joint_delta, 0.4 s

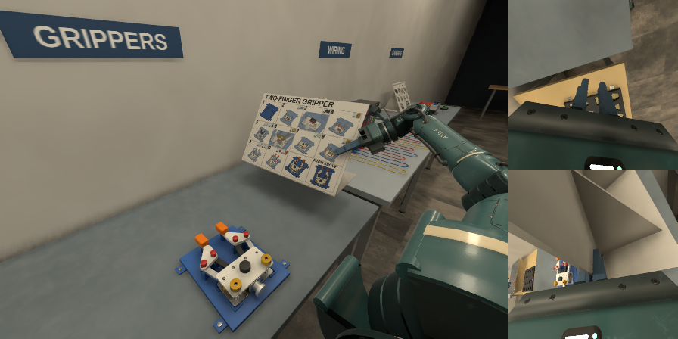R joints 116 102 -97 57 -53 84 -33, 350 -686 237, 73 37 -58, 5 -87 -50, 3. L joints 112 77 -97 117 -79 101 -80, 370 349 201, 0 0 -100, -86 51 0, 19. Torso joints 344. Base. Head -44 28. Camera 96 -63 500, 64 -61 -47, -69 -72 0

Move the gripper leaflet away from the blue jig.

R538524445676529486521497 L498501499501498498499500 T502 B500500500 E501500
